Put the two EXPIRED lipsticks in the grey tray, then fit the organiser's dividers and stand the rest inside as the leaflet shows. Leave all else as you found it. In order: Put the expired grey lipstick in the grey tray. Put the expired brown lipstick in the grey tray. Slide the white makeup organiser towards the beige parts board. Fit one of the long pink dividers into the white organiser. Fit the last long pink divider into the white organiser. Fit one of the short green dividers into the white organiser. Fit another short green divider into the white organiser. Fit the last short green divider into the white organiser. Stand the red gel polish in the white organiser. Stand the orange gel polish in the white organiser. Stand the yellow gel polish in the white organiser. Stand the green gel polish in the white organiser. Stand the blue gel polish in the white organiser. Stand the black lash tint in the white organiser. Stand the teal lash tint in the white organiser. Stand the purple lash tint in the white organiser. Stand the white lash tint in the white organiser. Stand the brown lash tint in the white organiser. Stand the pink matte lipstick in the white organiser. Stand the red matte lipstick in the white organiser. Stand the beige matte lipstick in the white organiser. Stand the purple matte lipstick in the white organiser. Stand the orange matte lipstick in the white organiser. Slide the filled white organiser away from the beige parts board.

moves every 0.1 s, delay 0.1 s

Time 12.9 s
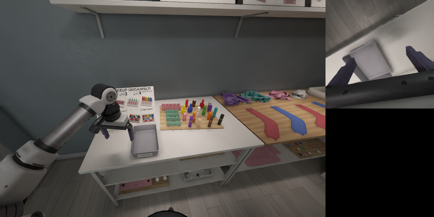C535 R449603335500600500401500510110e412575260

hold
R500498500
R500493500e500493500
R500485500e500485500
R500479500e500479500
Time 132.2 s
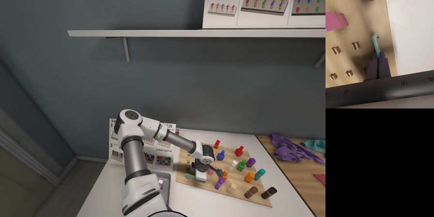C535 R547668319500600499476499403002e467571328

R499460499
R500451502500501501500
R500449507500502501500
R501456517499506500500
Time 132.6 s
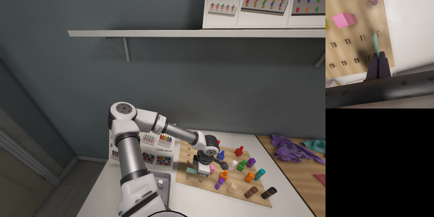C535 R547650320499600500475500403002e464561325

R501467528499512500500
R502478537500517500500
R502486542500518500500
R502492544500518500500
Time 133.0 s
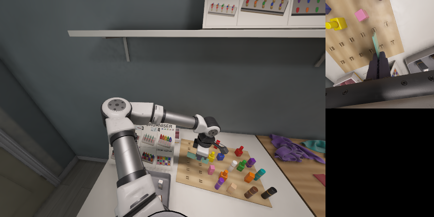C535 R548637333499600499457499410002e462555323

R502496544500519500500
R502499544501519500500
R502500545501518500500
R502500545501518500500
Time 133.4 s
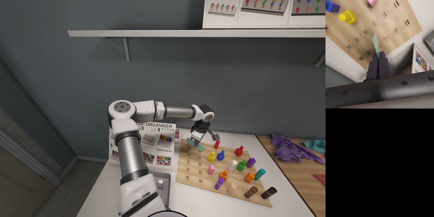C535 R549636353499600499433499425002e465559325

R502500544500519500500
R502500544501519500500
R502500544501518500500
R501500544501518500500
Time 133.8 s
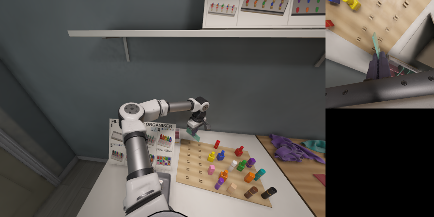C535 R549636372499600499415499447002e471564329

R499500544501518500500
R493500542501519500500
R483500539501519500500
R472500531501518500500
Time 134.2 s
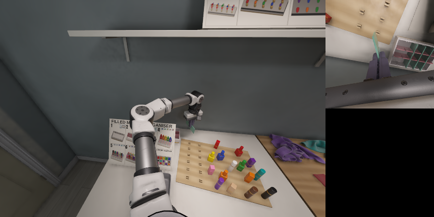C535 R547636391499600500404499472002e480568332

R463501520501518500500
R459505511501518500500
R459513507500518501500
R467525505500516501500
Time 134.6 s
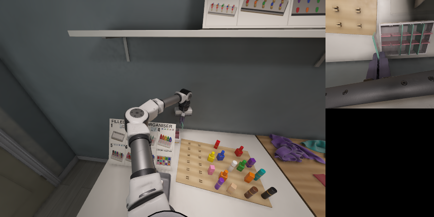C535 R532638399500600501400500499002e475571331

R479537503500510500500
R489538501500505500500
R495531501
R499519500
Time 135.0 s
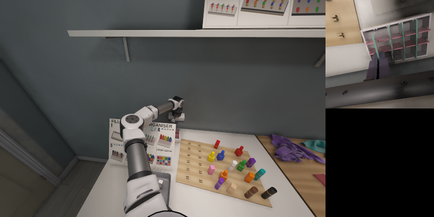C535 R523652400499600500401499513002e469578330

R501509500
R500503500
hold
hold
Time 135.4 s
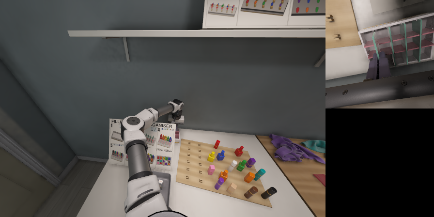C535 R523656400499600500401499513002e469580330

hold
R501500500
Re505481501
R501500500e511466502
Re512467501
R501499500e513472500
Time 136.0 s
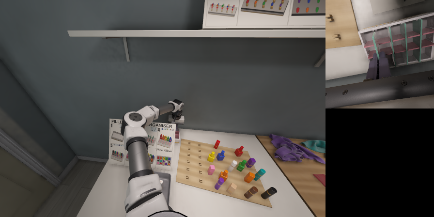C535 R523656400499600500401499513002e472573331

R501499500500501500500e515473500
Re517474500
Re518476499
Re515482499
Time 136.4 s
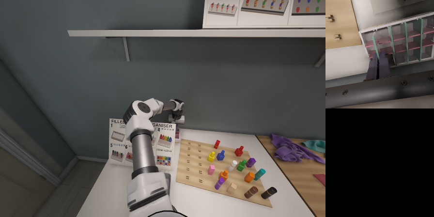C535 R524656400499600500401499514002e478562331

hold
hold
hold
R500504500500499500500
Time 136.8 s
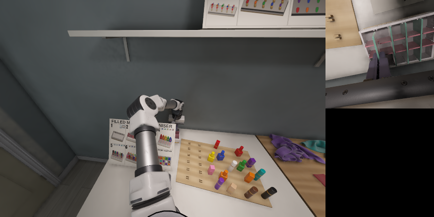C535 R523656400499600500401499513002e482557331

R499507499500498500500
R499509499e495509501
R499508500e494511501
R500508500e495511501
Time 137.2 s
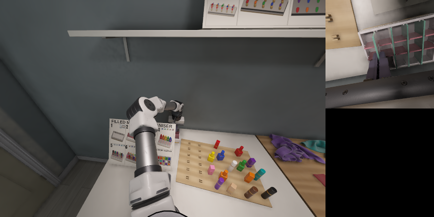C535 R523659400499600500401499512002e481559331

R501507500e496509501
R501506500e497508501
R500504501e497508501
R499502500500499500500e495507500
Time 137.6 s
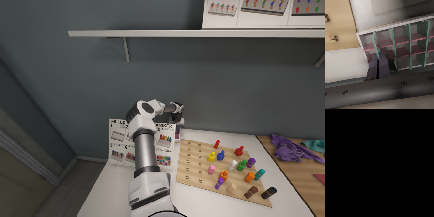C535 R523661400499600500401499512002e480563331

R498502499500498500500e494505499
R498502500e494504498
R498501500500501500500e496505500
R499501500500502500500e497504500
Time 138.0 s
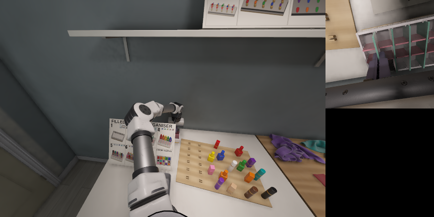C535 R523662400499600500401499510002e478566331

R500502500500502500500
R501502500
R502502500500500500500
R501503500
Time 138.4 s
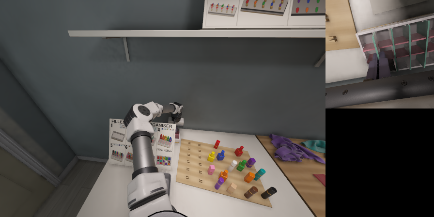C535 R523662400499600500401499512002e477567332

R500504500
R500507500500500500500
R500510500
R500510500
R500510500
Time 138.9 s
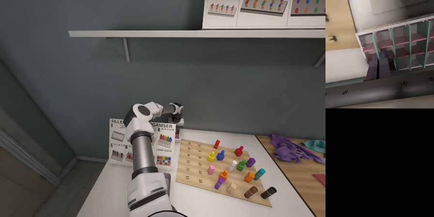C535 R523662400499600502401499512002e477567332

hold
hold
R500504500
R500499500
R500493500
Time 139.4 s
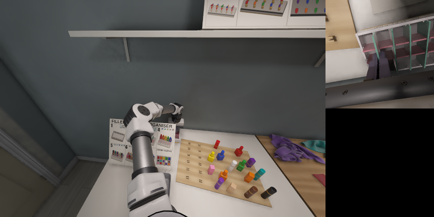C535 R523662400499600502401499512002e477567332

R500488500
R500486500
R501488500
R501493500
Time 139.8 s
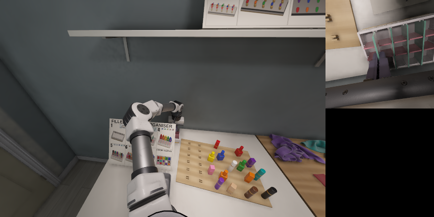C535 R523658400499600500401499512002e476565331

R500497500
hold
R500499500
hold
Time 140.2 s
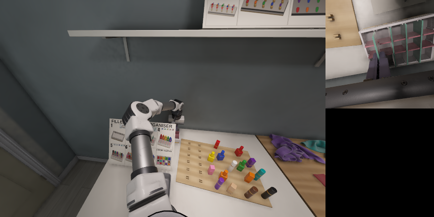C535 R523656400499600500401499512002e476564331

R500500500
hold
R500500500498500500500
R500499501495500501500
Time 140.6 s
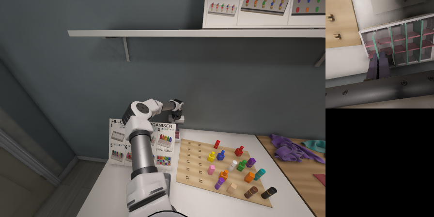C535 R523656400499600500401499512002e476563331

R500499501492501501500
R500499501490501501500
R501499500492500501500
R501498500494500501500
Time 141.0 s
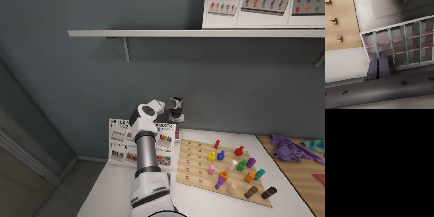C535 R523655400498599488401499513002e481568333

R500499501
R500500502
hold
hold
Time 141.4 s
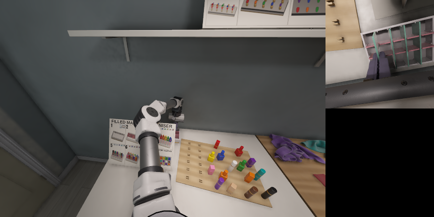C535 R523655400497599484401499513002e485570334

hold
R500504500
R500509500
R499512500
R499511500
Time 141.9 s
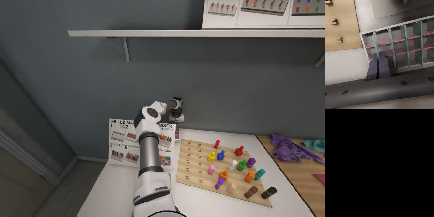C535 R523657400497599484401499513002e485571334

R499507500
hold
R501501500
R503501500
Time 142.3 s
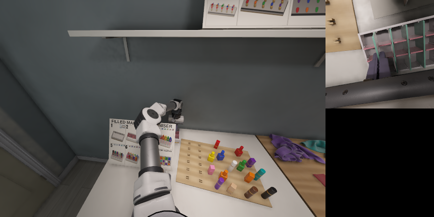C535 R523660400497599484401499513002e485573334

hold
R501501501
R499501501500501499500
R497501501
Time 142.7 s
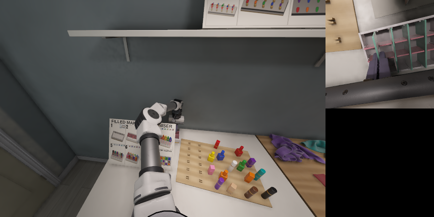C535 R524660401497599484401499513002e485573334

R498501501500501500500
hold
R501500500
R502500500
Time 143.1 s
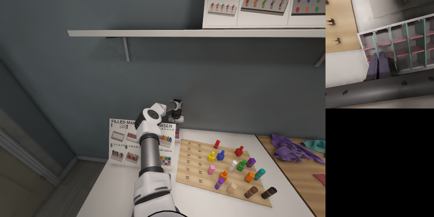C535 R523660401497599484401500514002e485574334

R502501500
hold
R499501499500499500500
R498501499500498500500
